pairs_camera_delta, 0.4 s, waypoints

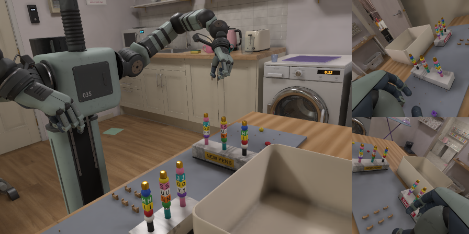R -221 24 570, 18 77 61, 95 3 -32, 19, tips 13 18 105, 13 61 105, 5 37 62, -8 34 55. L 141 -131 944, -25 95 19, -39 -27 88, 12, tips 14 -22 90, 14 -57 92, 5 -37 62, -9 -34 55. Base. Camera 410, -8 -94 -32

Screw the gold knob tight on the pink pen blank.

done
